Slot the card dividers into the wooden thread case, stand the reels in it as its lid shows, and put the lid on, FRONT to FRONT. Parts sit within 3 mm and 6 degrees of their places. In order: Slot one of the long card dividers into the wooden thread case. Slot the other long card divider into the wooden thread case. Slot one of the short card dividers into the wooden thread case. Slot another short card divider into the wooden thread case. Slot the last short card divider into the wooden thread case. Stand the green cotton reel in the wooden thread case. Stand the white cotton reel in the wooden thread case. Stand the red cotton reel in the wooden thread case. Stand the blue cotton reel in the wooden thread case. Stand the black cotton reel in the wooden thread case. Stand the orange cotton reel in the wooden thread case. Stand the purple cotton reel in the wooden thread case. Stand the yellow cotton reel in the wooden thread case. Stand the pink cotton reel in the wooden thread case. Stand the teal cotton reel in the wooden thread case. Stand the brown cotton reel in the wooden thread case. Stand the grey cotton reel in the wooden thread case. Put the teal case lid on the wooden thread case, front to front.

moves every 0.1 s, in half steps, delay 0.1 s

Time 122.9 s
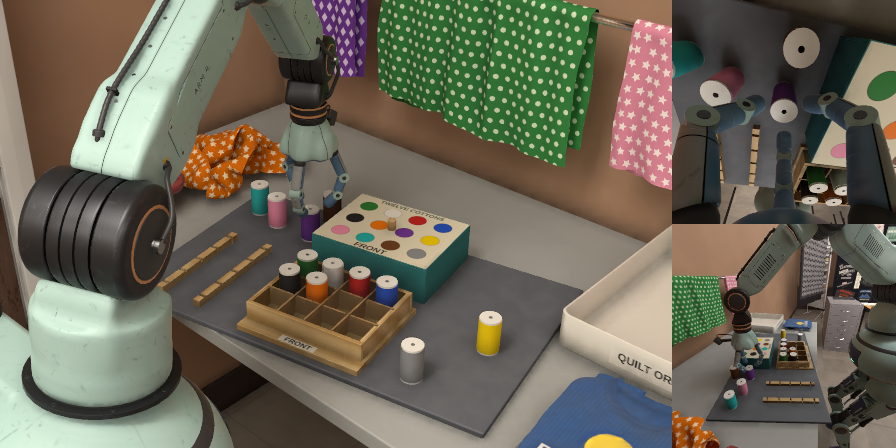C530 R489683591500600500562500422044t500470646i526515646m474515647e470565527

R499514499t500504500i496498500m504498500
R500506500m504498500
R500504500t500504501i497498501m503498501
Rt500504500i497498500m504498500
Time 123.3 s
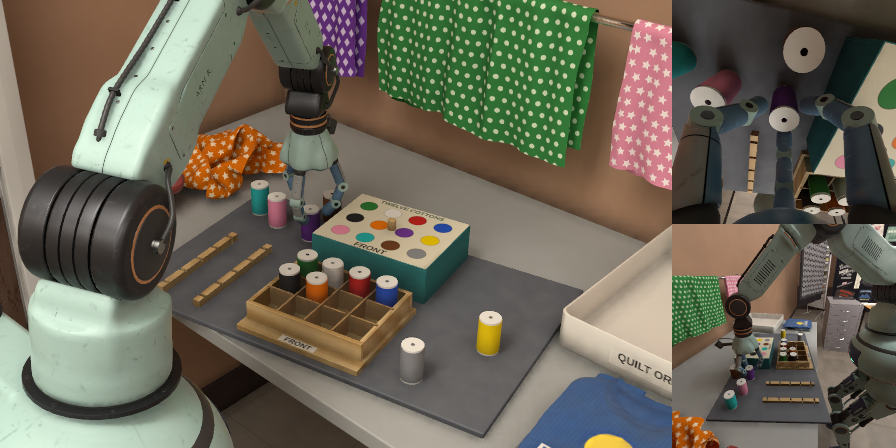C530 R489686591500600500562500422036t500474646i523513646m478513646e470566528

Rt500504500i496498500m504497500
Rt500505500i496498500m505497500
Rt500505500i496498500m500499500
R500498500t500503499i496498498m504498498
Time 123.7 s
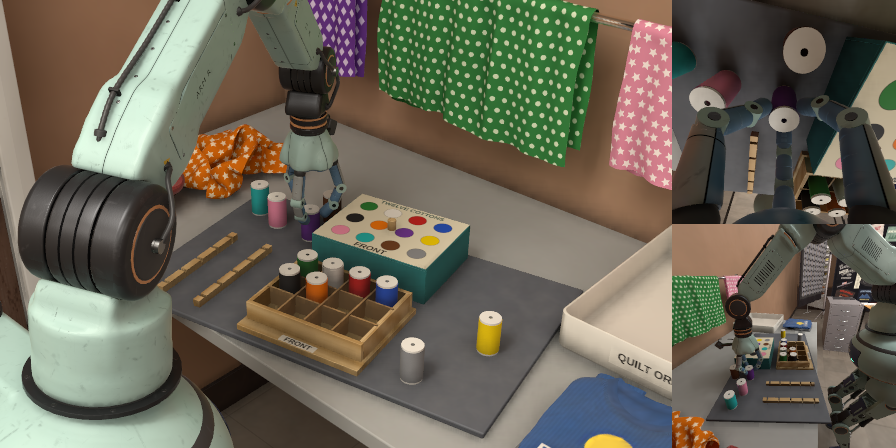C530 R489686591500600500562500422029t500478647i520511647m481511647e470566528

R500480500t500506497i491495496m510494495
R501456499t500510495i487492493m515491492
R502430489t500508496i489493495m513493494
R504416474500502500500t500508496
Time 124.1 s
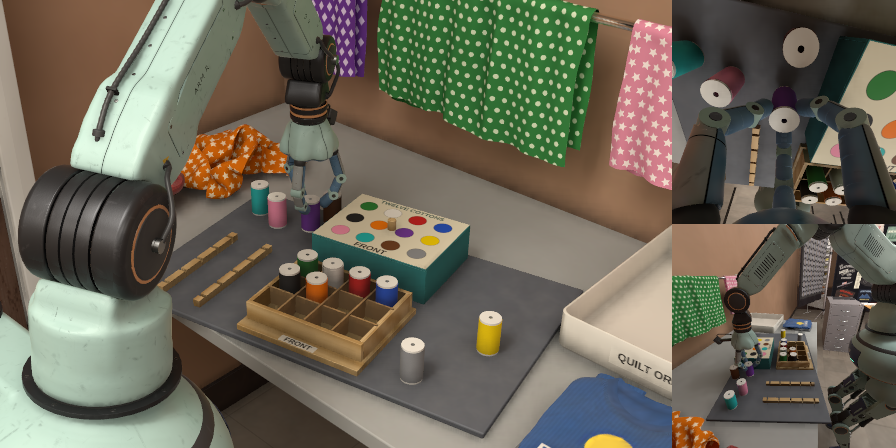C530 R489677590500600500562500422027t500479646i519511646m482511646e469561525

R510418453500508500500t500509496i488493494
R514434431499512501500i487493494m513493494
R518456414497514500500
R522476404499516499500
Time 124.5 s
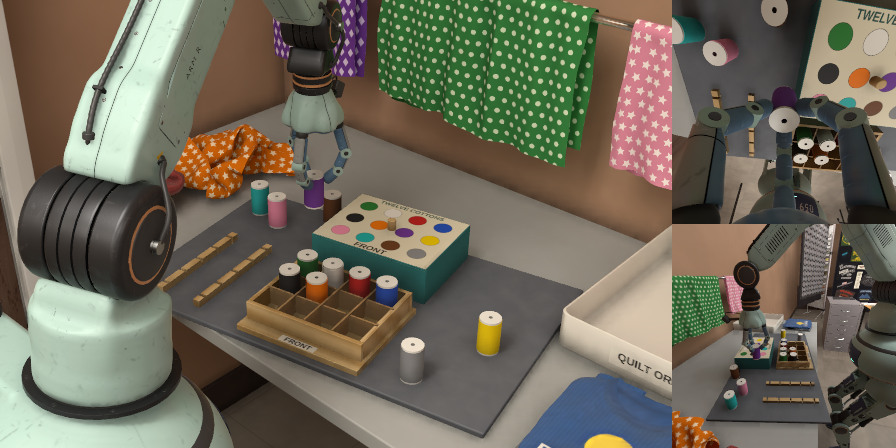C530 R492663576500600500556500417027t500479646i519511646m482511646e468546512

R522490398500516500500
R522498398499518501500
R522500398497518500500
R522500398497518500500
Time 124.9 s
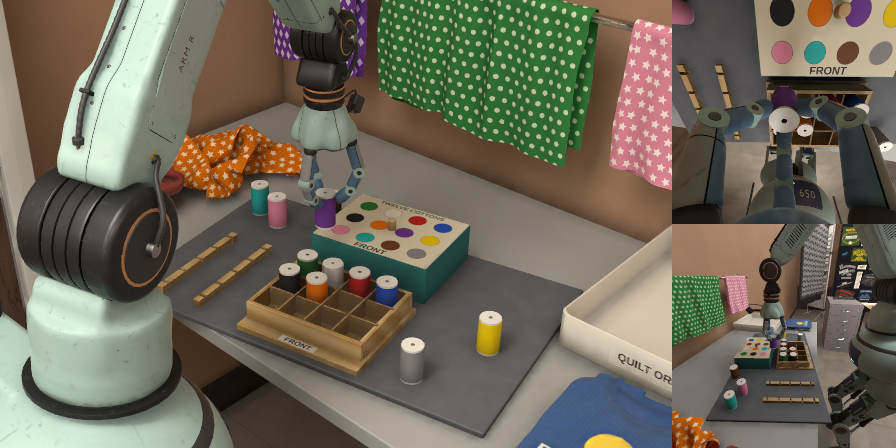C530 R497662554500600501545501410027t500479646i519511646m482511646e469537499

R523502397499518499500
R521506400499516499500
R517528416499514501500
R514552440499512501500
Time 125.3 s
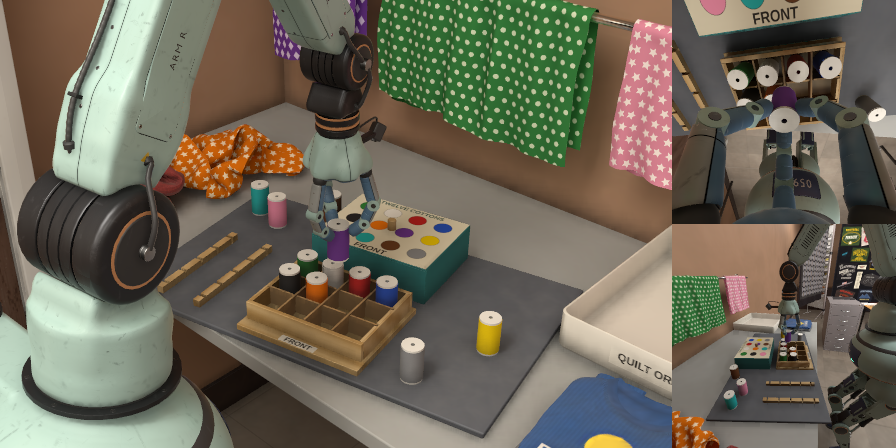C530 R501664533500600501533501406027t500479646i519511646m482511646e470533490

R508558470499508499500
R501548490499506499500
R499526499
R500508500
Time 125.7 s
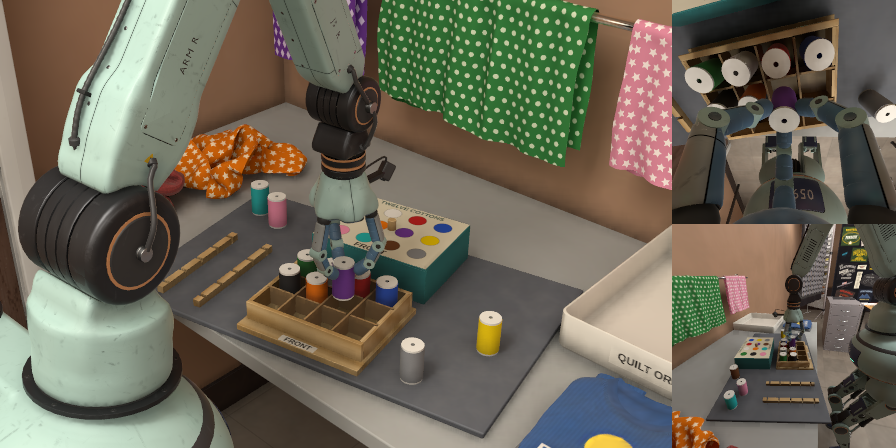C530 R502674529500600500528500404027t500479646i519511646m482511646e475536494

hold
hold
R500508500
R500518500
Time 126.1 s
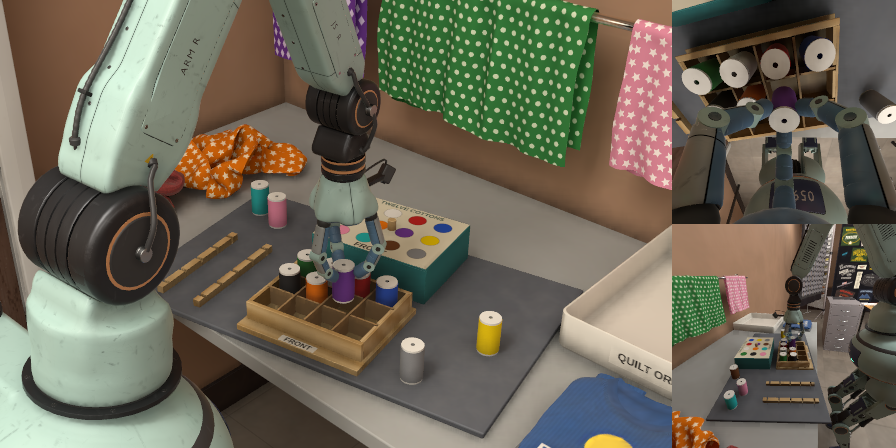C530 R502675529500600500529500404027t500479646i519511646m482511646e475537494

R500528500
R500530500
R500530500
R500524500
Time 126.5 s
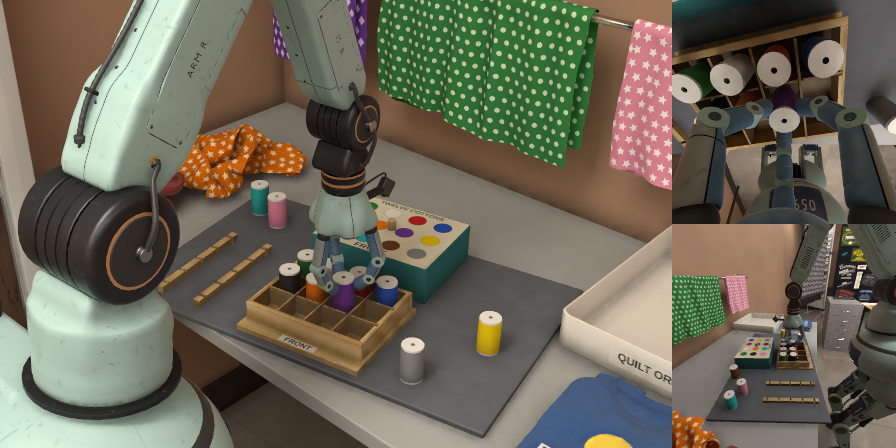C530 R502681529500600500529500404027t500479646i519511646m482511646e478540498

R500518500
R500510500t500507497i490495495m510495495
Rt500502499i496498499m504498499
Rt500499500i501501500m499501500
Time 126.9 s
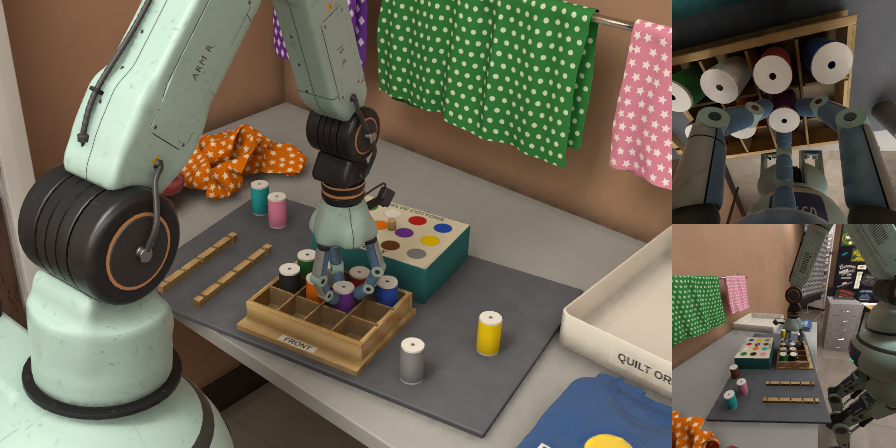C530 R502683529500600500529500404027t500478646i519511646m481511646e479542500

Rt500497500i503502500m497502500
Rt500495500i504502500m496502500
Rt500494500i505503500m495503500
Rt500496500i503502500m496502500
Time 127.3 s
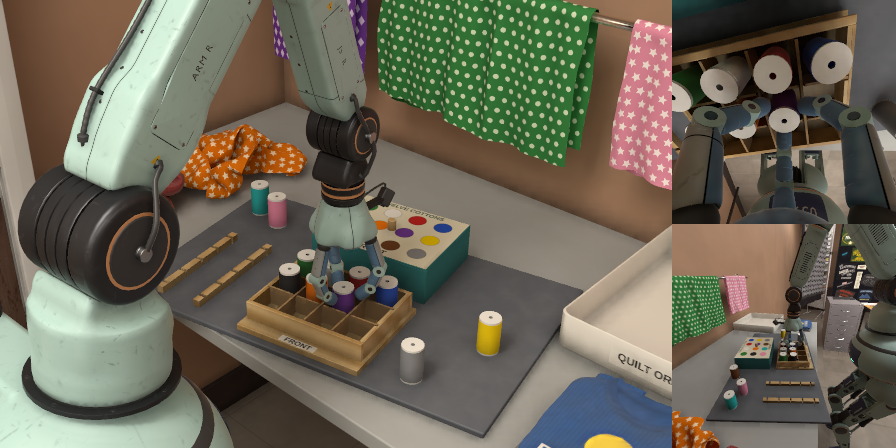C530 R502683529500600500529500404036t500474646i523513646m478513647e479542500

hold
hold
hold
R500480500
R504458498t500498500i501501500m499501500
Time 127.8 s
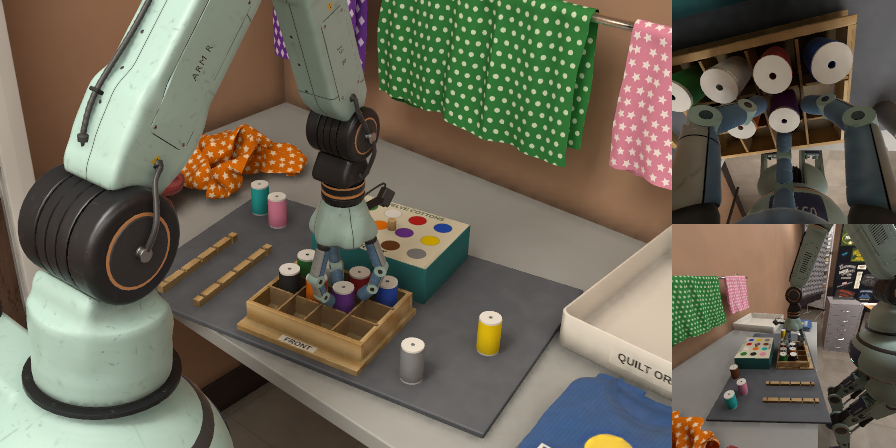C530 R502683529500600500529500404041t500472646i524514646m475514646e479541499

R526444492
R553446483
R578464476
R593486471i501500500
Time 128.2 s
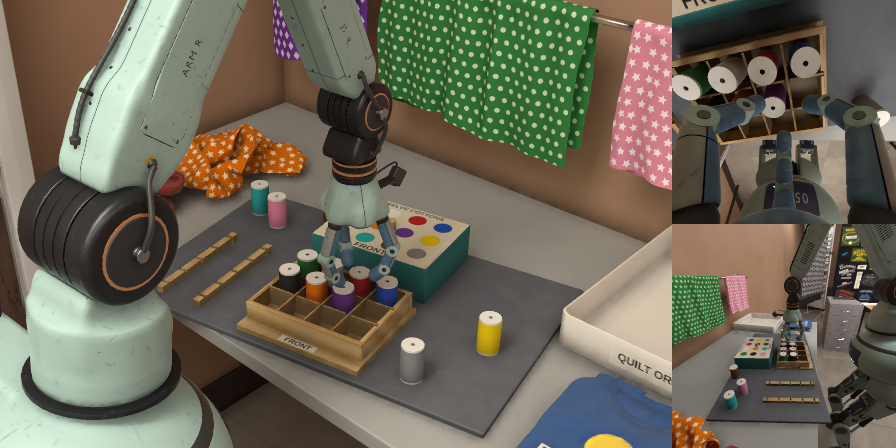C530 R510672527500600500529500404043t500470646i525515646m474515647e478537491

R599498471
R599502471
R599502471
R600502470
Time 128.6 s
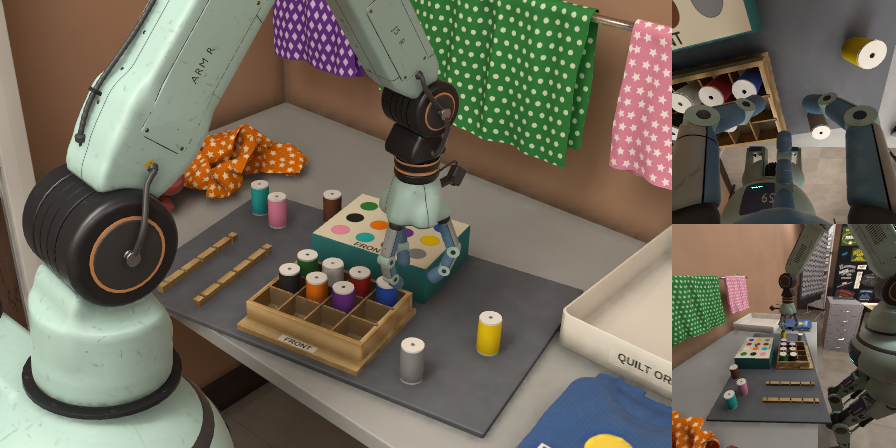C530 R531671521499600500528500404044t500470646i526515646m474515647e489541489

R595510473
R585520475
R560528482
R533530490
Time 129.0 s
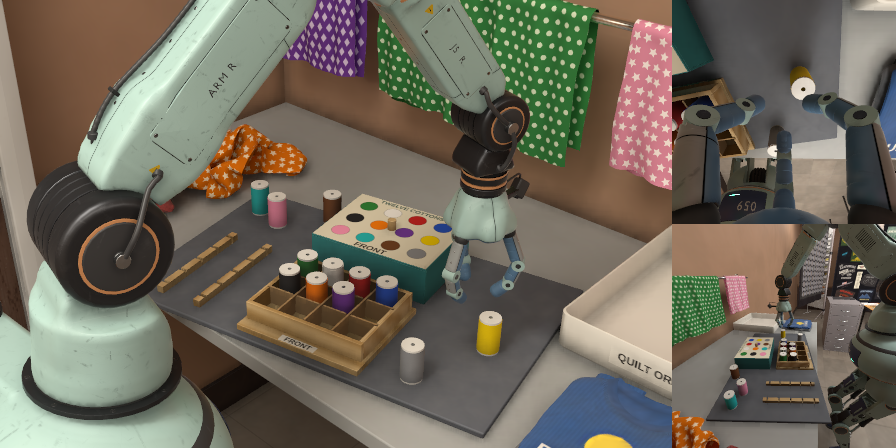C530 R550674515499600500528500404044t500470646i526515646m474515647e499549488

R514520496
hold
hold
hold
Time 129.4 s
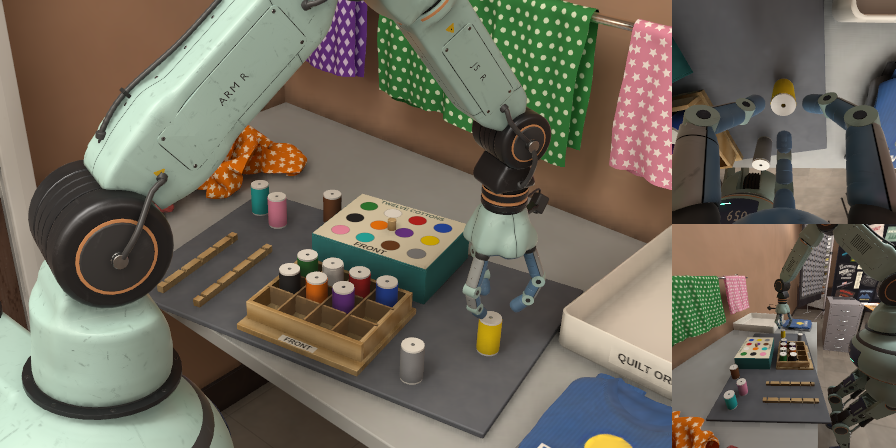C530 R553678514500600500529500404044t500470646i526515646m474515647e501551488

R497514500
R497528500
R499532501
R501528501
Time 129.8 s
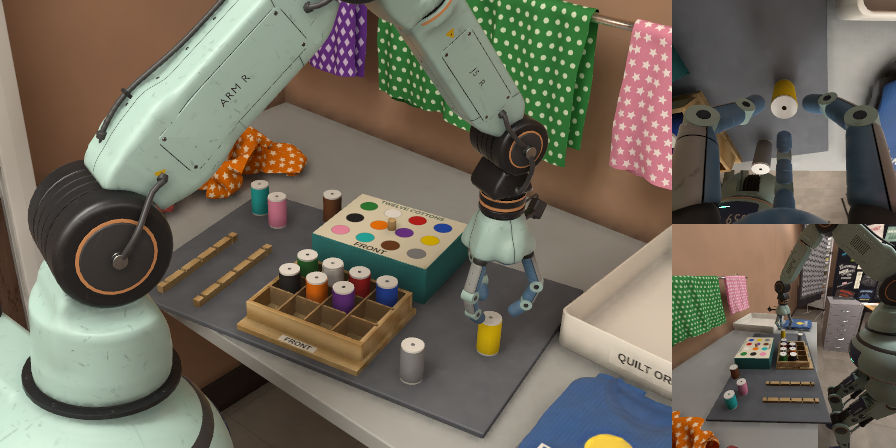C530 R553682514500600500528500404044t500470646i526515646m474515647e503553489

R500522500t500503500i495498499m505497499
R500514500t500504500i496498500m504498500
R499508499i496498500m504498500
R500504500t500504500i497498500m503498500
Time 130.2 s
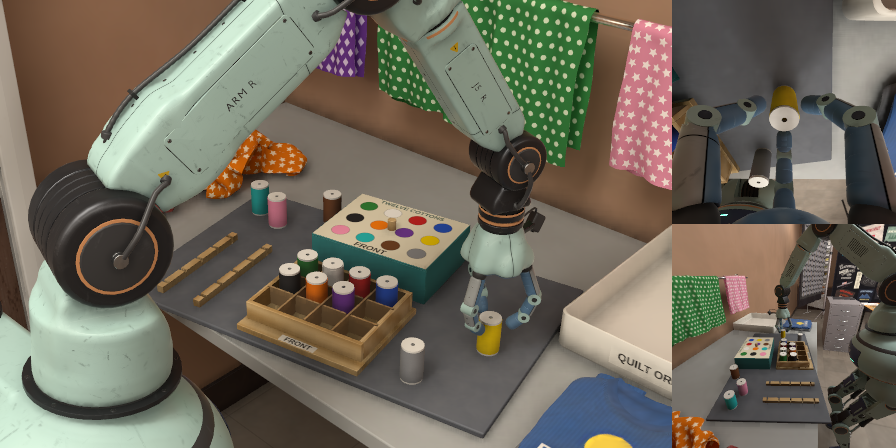C530 R553686514500600500529500404037t500473646i523513646m478513646e504555490

R500502500t500504500i496498500m504498500
Rt500504500i496498500m504498500
Rt500504500m504498500
Rt500504500i501500500m499500500
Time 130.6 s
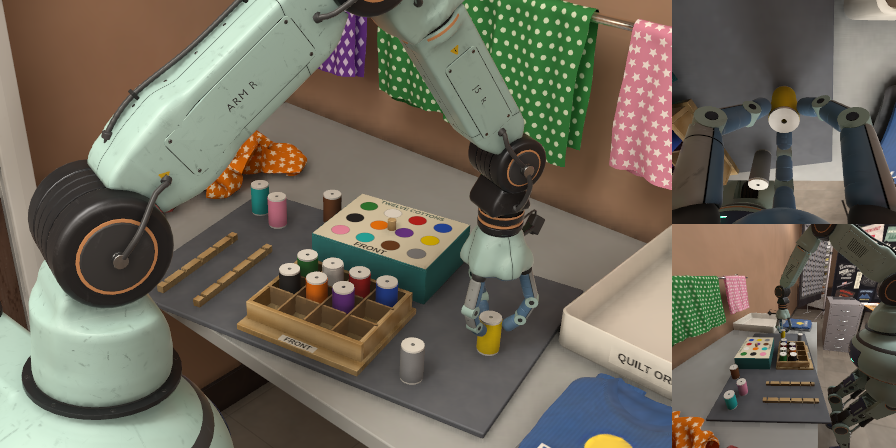C530 R553686514500600500529500404030t500477646i520512647m481512647e504555490

R500496500t500502499i496498498m504498498
R500478500t500506498i490495496m509494496
R494458500t500509496i485491493m515491493
R476438505
